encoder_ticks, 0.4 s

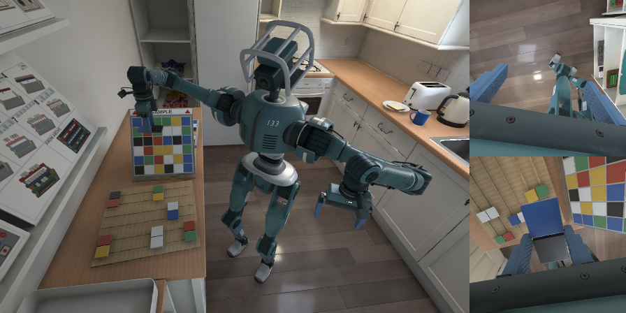R joints 131 69 -103 104 -69 110 85, 384 -356 372, 0 0 -100, -74 -68 0, 46. L joints 124 97 -96 128 -75 114 -125, 271 401 296, 0 0 -100, 34 -94 0, 110. Torso joints 474. Base. Camera 824 405 876, -63 -46 -62, -62 79 4
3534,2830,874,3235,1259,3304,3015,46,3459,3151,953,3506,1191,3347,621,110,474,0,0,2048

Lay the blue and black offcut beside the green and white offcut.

3537,2838,875,3239,1259,3306,3012,38,3463,3152,957,3513,1195,3350,629,110,474,-18,-11,2021
